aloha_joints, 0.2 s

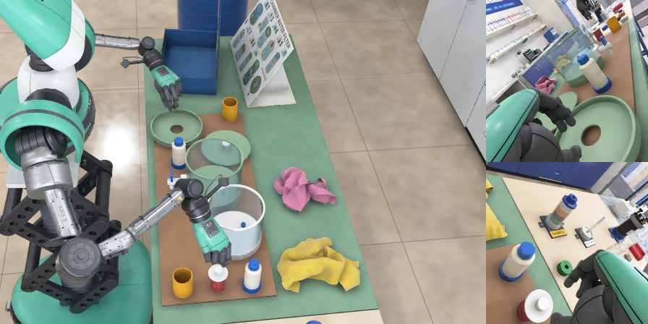R joints 29 62 -40 118 26 -98 95, 444 -346 161, 0 -2 -100, 57 -82 1, 24, tips 15 20 124, 15 74 126, 6 43 74, -10 40 66, -21 39 60. L joints -34 50 22 100 118 -63 -89, 324 353 92, 19 -35 -92, -47 79 -40, 26, tips 15 -26 124, 24 -67 125, 6 -67 125, -10 -40 66, -22 -39 60. Torso joints 319. Base. Camera 347 -1291 1536, 11 68 -72, 99 -10 5
[-0.590, 0.876, 0.386, 1.743, 2.063, -1.098, -1.558, 0.27, 0.015, -0.026, 0.124, 0.024, -0.067, 0.125, 0.006, -0.067, 0.125, -0.010, -0.040, 0.066, -0.022, -0.039, 0.060, 0.514, 1.080, -0.699, 2.057, 0.446, -1.706, 1.651, 0.25, 0.015, 0.020, 0.124, 0.015, 0.074, 0.126, 0.006, 0.043, 0.074, -0.010, 0.040, 0.066, -0.021, 0.039, 0.060, 0.319, 0.000, 0.000, 0.000]

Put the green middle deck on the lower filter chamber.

[-0.546, 0.885, 0.359, 1.599, 2.123, -1.230, -1.723, 0.27, 0.015, -0.027, 0.124, 0.024, -0.067, 0.125, 0.006, -0.068, 0.125, -0.010, -0.041, 0.066, -0.021, -0.039, 0.060, 0.513, 1.079, -0.700, 2.054, 0.444, -1.703, 1.653, 0.24, 0.015, 0.020, 0.124, 0.015, 0.073, 0.126, 0.006, 0.044, 0.074, -0.010, 0.040, 0.065, -0.021, 0.039, 0.059, 0.320, 0.000, 0.000, 0.000]
